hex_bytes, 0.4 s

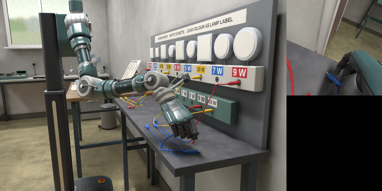R 147 262 647, 31 95 8, 27 -1 -96, 10, tips 17 29 106, 18 65 108, 7 43 74, -10 40 66, -21 39 60. Base. Camera 1085, 0 18 98, 100 3 0

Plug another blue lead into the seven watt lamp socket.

67A87E7A57559DD987E6C800800800800800800800800800800800800800800800800800800
